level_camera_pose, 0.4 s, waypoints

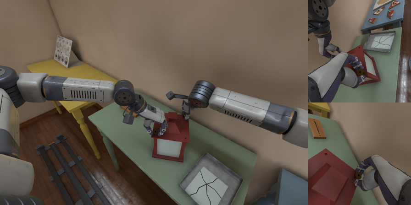R 153 444 462, 0 100 0, 11 0 99, 18, tips 14 29 124, 24 62 125, 6 62 125, -10 41 58, -21 41 52. L 5 446 359, 0 100 0, -100 0 -7, 15, tips 16 -32 123, 24 -63 124, 6 -62 125, -10 -42 56, -22 -42 51. Base. Camera 1412, 0 62 78, 100 0 0
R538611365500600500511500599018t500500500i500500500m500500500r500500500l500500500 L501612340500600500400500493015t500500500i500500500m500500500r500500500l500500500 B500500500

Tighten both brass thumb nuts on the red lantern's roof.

R538611365500600500518500598002t502515496i498492498m499494498r499501500 L501611340500600500400500500001t499485495i498507498m500507497
